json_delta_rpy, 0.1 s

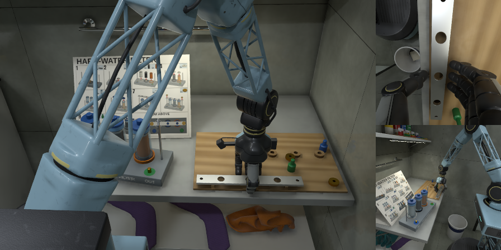R 518 -363 31, 1 0 -100, 100 0 1, 47, tips 0 -36 176, 30 34 178, 0 34 178, -30 34 178. Base. Camera -258 -245 780, 81 7 -58, 6 -100 -3

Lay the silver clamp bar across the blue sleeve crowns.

{"arm": {"grip": 0.21, "thumb": {"thumb_x": 0.0, "thumb_y": 3.2, "thumb_z": 0.0}, "index": {"index_x": 0.0, "index_y": -3.6, "index_z": 0.0}, "middle": {"middle_x": 0.0, "middle_y": -3.1, "middle_z": 0.0}, "ring": {"ring_x": 0.0, "ring_y": -3.7, "ring_z": 0.0}}}
